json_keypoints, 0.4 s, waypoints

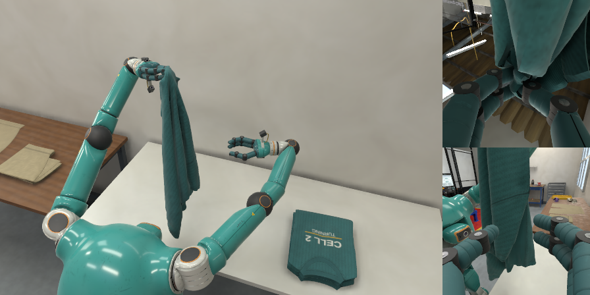R 527 -202 484, -37 93 1, 93 37 2, 40, tips 0 -29 146, 12 28 147, -12 28 147. L 405 11 826, -53 -81 25, 84 -55 0, 0, tips 0 5 147, 12 -6 147, -12 -5 148. Base. Camera -549 -499 1319, 76 24 -60, 32 -95 2
{"right": {"points": [571.7, -313.5, 482.7, 499.0, -213.4, 483.0, 554.9, -191.0, 484.1], "thumb": [0.0, -29.2, 145.6], "index": [11.5, 27.8, 146.5], "middle": [-11.5, 28.3, 146.8]}, "left": {"points": [468.2, 108.8, 796.7, 413.3, 5.8, 826.3, 396.5, 16.7, 826.3], "thumb": [0.0, 5.2, 146.9], "index": [11.5, -6.3, 147.4], "middle": [-11.5, -5.3, 147.9]}, "base": [0.0, 0.0, 0.000]}

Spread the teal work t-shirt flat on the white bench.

{"right": {"points": [571.5, -313.5, 482.8, 498.9, -213.3, 483.1, 554.8, -190.9, 484.3], "thumb": [0.0, -29.5, 145.4], "index": [11.5, 28.5, 146.6], "middle": [-11.5, 28.5, 146.8]}, "left": {"points": [466.5, 100.9, 793.6, 403.6, 3.5, 826.1, 387.8, 15.8, 826.0], "thumb": [0.0, -13.7, 137.2], "index": [11.5, 7.4, 140.8], "middle": [-11.5, 10.2, 140.9]}, "base": [0.0, -0.2, 0.000]}
